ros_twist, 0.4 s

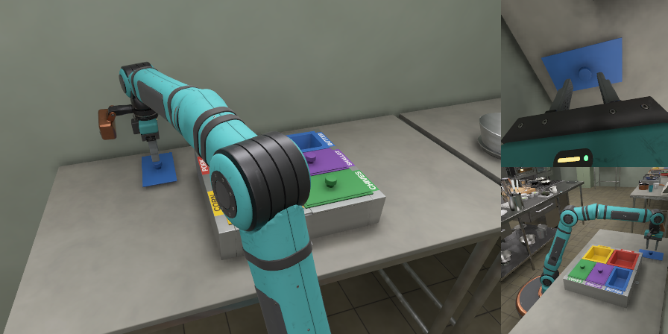R 824 210 65, 0 0 -100, -100 3 0, 46. Camera -59 189 585, 79 -25 -57, -31 -95 -1

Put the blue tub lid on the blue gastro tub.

twist: {linear: {x: -0.001, y: -0.002, z: -0.044}, angular: {x: 0.00, y: 0.00, z: 0.00}}
gripper: {position: 0.046}
